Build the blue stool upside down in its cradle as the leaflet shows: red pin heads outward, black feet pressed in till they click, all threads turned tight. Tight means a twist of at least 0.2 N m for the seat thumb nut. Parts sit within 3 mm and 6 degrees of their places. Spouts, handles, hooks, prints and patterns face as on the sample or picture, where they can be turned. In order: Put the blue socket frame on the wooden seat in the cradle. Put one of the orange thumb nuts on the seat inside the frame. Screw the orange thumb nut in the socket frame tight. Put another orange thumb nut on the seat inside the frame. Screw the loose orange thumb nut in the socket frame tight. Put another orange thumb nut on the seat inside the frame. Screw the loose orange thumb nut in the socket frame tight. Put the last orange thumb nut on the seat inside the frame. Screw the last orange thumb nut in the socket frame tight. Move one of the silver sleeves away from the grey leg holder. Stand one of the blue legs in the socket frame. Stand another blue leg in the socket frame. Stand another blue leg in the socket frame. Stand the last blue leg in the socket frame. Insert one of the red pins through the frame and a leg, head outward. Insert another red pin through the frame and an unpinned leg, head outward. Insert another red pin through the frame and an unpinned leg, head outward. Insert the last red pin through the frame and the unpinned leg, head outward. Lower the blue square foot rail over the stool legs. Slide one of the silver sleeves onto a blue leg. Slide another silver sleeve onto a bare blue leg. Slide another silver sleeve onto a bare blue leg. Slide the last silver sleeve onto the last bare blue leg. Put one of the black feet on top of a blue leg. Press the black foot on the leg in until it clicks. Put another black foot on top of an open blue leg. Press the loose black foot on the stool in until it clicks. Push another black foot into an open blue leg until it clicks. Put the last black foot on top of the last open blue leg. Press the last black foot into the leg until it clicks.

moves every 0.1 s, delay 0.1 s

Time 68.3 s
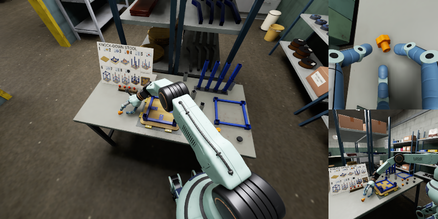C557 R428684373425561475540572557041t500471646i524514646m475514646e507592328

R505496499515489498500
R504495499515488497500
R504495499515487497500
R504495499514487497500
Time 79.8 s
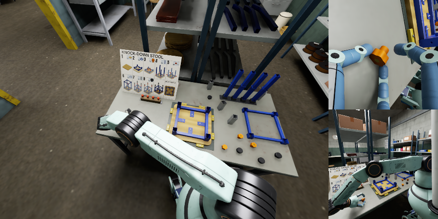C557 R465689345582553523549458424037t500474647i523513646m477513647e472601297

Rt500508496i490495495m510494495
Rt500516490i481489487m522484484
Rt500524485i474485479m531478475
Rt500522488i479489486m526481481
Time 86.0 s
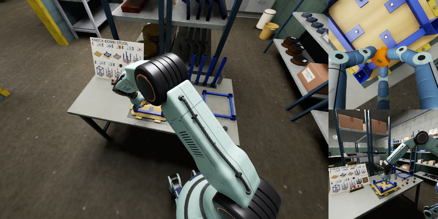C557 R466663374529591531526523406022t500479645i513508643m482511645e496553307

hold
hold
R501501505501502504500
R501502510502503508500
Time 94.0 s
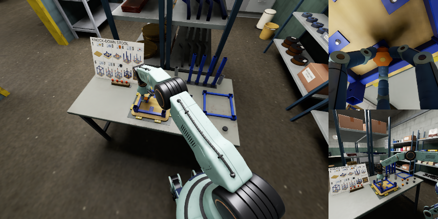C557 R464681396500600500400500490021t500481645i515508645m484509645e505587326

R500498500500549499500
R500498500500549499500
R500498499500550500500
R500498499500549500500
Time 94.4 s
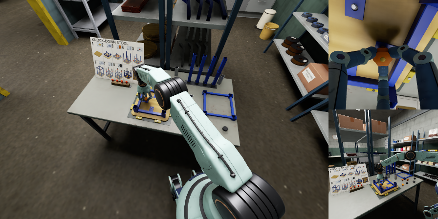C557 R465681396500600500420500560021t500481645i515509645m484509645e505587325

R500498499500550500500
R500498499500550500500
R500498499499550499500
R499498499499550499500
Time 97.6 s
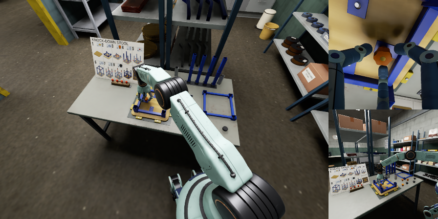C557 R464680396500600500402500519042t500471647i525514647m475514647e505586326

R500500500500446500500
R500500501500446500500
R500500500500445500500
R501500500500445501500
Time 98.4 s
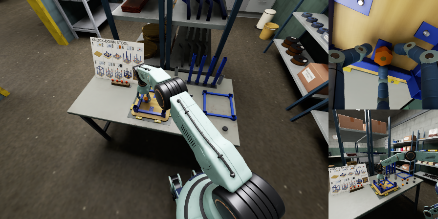C557 R465681396500600500485500401042t500471647i525514647m475514647e505587326

R500499500500488500500
hold
hold
Rt500507500i494497500m505497500
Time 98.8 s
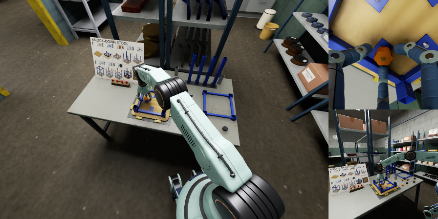C557 R465680396500600500496500400042t500471647i525514647m475514647e505587326

R500501500t500506499i496498499m504498499
R500501500500501500500t500515494i482490492m518490492
R500500500500502500500t500505500i496497500m504498500
R500500500500506500500t500500501i501501501m501499501
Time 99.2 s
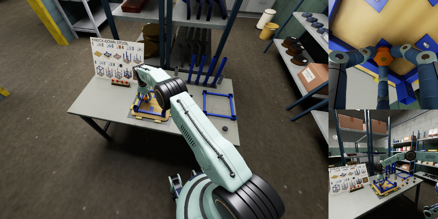C557 R465681396500600500494500400024t500480645i517510645m483510645e504588326

R500500500500513500500t500508497i489494495m511494495
R500501500500528500500t500521488i473485481m526484482
R500500500500543500500t500530480i463479469m535479469
R500500500500550500500i465480470m534480471
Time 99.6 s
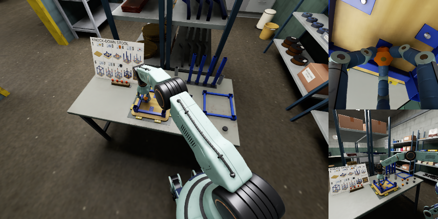C557 R465681396500600500455500410021t500482645i516509644m484509644e505587326

R500499500500552500500t500528482i465481471
R500499500500552500500
R499499500499552500500
R499499500499552500500
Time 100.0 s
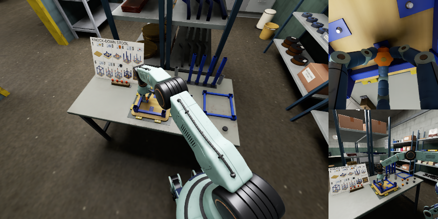C557 R465681396500600500405500468021t500482644i516509644m484509644e505587326

R499499500500552499500
R499499500500552499500
R499499500500552500500
R499499500500552500500
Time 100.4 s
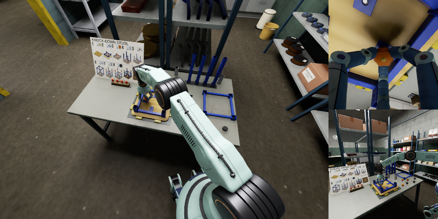C557 R465681396500600500410500543021t500482645i516509644m484509644e505587326

R499499500500552500500
R499499500500552500500
R499499500500552500500
R499499501499552500500
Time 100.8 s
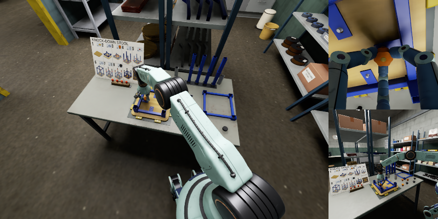C557 R465681396500600501466499594021t500482644i516509644m484509644e504587326

R499499501499551500500
R499499500500552499500
R500499500500552499500
R500499500500552500500
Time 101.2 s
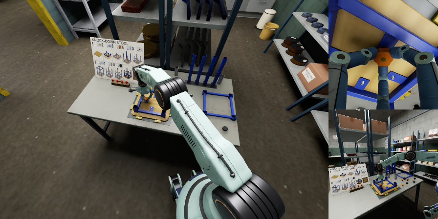C557 R465681396500600500542500591021t500482644i516510644m484509644e504587326

R500499500500552500500
R500499500500553500500
R500499500500552500500
R500499500500552499500
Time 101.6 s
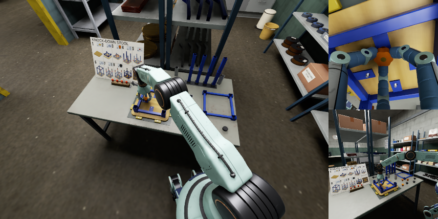C557 R465681396500600500594500535021t500482644i516510644m484509644e505587326

R500499500499551499500
R500499500499551500500
R500499500500551500500
R500499500500552500500
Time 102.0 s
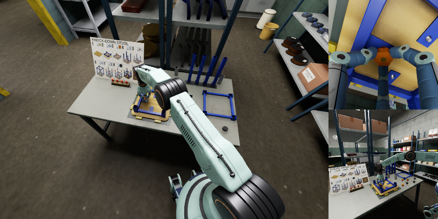C557 R465681396500600500591500459021t500482644i516510644m484509644e504588326

R500499500500548499500
R500499500500530499500
R500499500500511500500
hold
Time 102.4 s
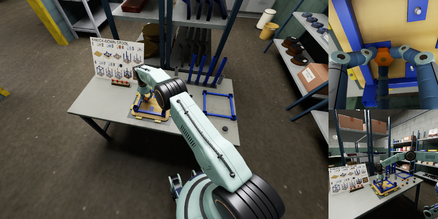C557 R465681396500600500564500423021t500482644i516510644m484509644e504588326

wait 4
R500498500
hold
hold
Rt500515492i481488488m519489488
R500498500500499500500t500499500i499500500m501500500
R500498500500494500500t500498500i502501500m498501500
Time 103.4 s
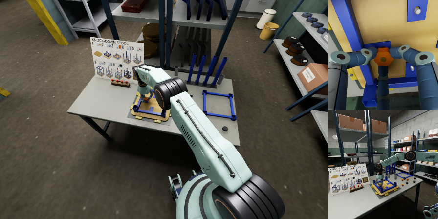C557 R465681396500600500564500424022t500481645i516510645m483510645e504588326

R500499500500486500500t500496500i503502500m497502500
R500500500500471500500t500494500i506503500m495503500
R500500500500456501500t500492501i507503501m493504501
R500500500500448501500m495503501
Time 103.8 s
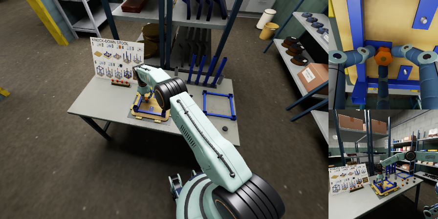C557 R464681396500600500590500456035t500474645i522513645m478512645e504588326

R500500500500447500500t500497501m497502501
R500501500500447500500
R500500500500447501500t500499501
R500500500500448501500i501500501
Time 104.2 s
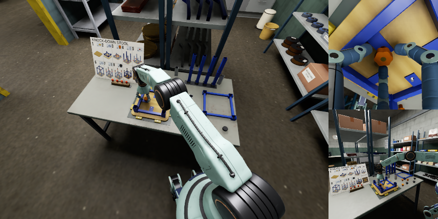C557 R464681396500600500594500534041t500471646i525514646m475514646e504588326

R500500500500447501500
R500500500500447500500
R500500500501447500500
R500500500500447501500
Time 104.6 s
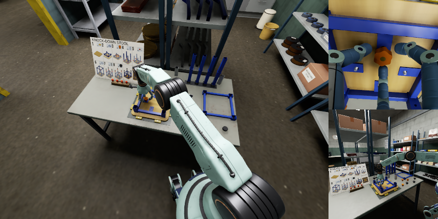C557 R464681396500600500542499591042t500471647i526514647m475514646e504587326

R500500500500447501500
R500500500500447500500
R500500500500447500500
R500500499500447500500
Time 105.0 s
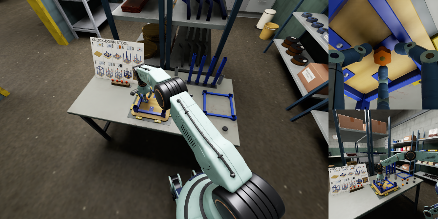C557 R464681396500600500465500593042t500471647i526514647m475514646e504588326

R500500500500447501500
R500500500500447501500
R501501500500447500500
R500500500501447500500
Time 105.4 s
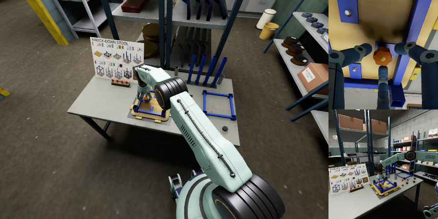C557 R464681396500600500409500541042t500471647i526514647m475514646e505587326

R500500500500447501500
R500499500500446501500
R500500500500447500500
R500500500501448500500
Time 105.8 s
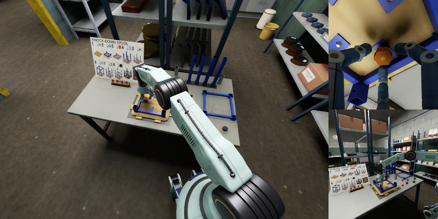C557 R464681396500600500407500463042t500471647i526514647m475514646e505588326

R500500500500447500500
R500499500500447500500
R500501500500451501500
R500500500500469501500
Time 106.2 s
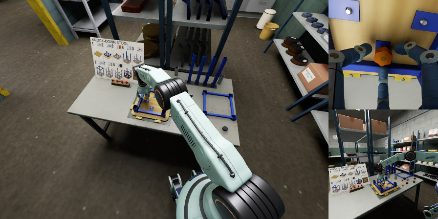C557 R464681396500600499459500409042t500471647i526514647m475514646e505588326

R500500500500488500500
hold
hold
hold
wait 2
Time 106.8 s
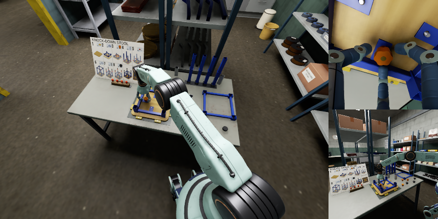C557 R464681396500600499469499405042t500471647i526514647m475514646e504588326

R500501500
hold
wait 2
R500499500t500512500i489494500m509495501
R500499500500501500500
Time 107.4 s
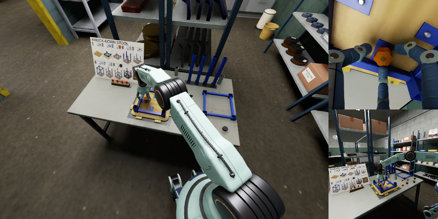C557 R464681396500600499469500405039t500473647i524513647m476514647e504588326

Rt500508500i492496500m507496500
R500500500500502500500t500509496i488494494m512493494
R500500500500506500500t500517491i479488487m520489487
R500500500500512500500t500518490i478487485m521488486
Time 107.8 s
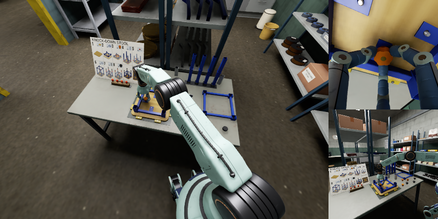C557 R465681396500600499465500406022t500481646i517510646m484510646e505588326

R500499500500528500500t500514493i482490490m516491491
R500499500500544500500t500515492i480489488m518489489
R500499500500552500500t500517491i478487486m520488487
R500499500500553499500t500520489i475485483m523486484
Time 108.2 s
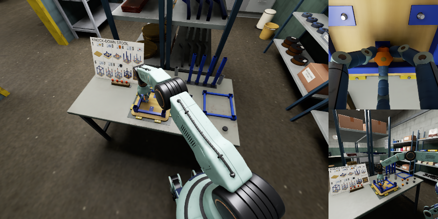C557 R465681396500600500419500441022t500481646i517509646m484510646e505587326

R499499500500553499500t500523487i472484479m527484481
R499499500500554500500t500524486i470483478m528483480
R500499500500553500500
R500499500500553500500i470483478
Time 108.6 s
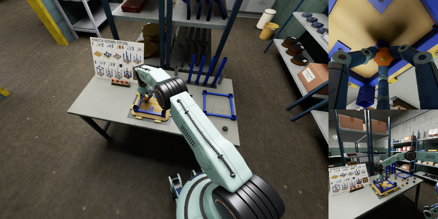C557 R465681396500600500401500516021t500482646i517509646m484509645e504587326

R499499500500554500500
R499499500499552500500
R499499500499553500500
R499499500500553499500
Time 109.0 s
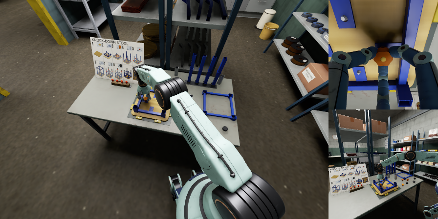C557 R464681396500600500443500582021t500481646i516509646m484509645e504588326

R499499500500553499500
R499499500500554500500
R500499501500553500500
R500499501500553500500
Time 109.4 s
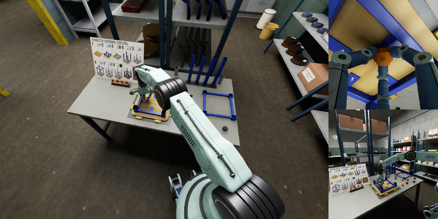C557 R465681396500600500518500598021t500481646i516509646m484509645e504588326

R499499500500553500500
R499499500500553499500
R499499501500553499500
R500499501500553500500
